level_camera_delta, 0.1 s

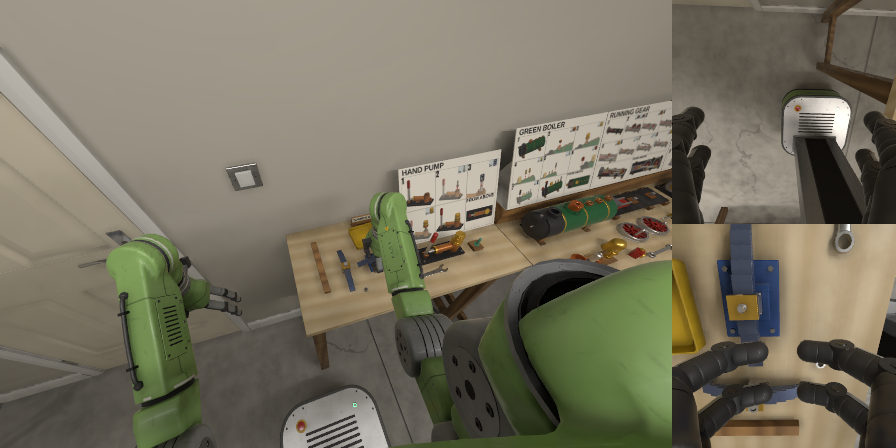R 132 690 414, 0 100 0, 31 0 -95, 20, tips 19 -19 130, 18 18 130, -18 18 130, -18 -18 130. L -322 605 210, 0 100 0, 95 0 30, 126, tips 18 74 147, 18 -74 147, -18 -74 147, -18 74 147. Base. Camera 777, 0 77 64, 100 0 0

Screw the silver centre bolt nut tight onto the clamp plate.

R494513480500448501502t500500501i500502501m500502501r500498501 L500500500500500500500 B500500500
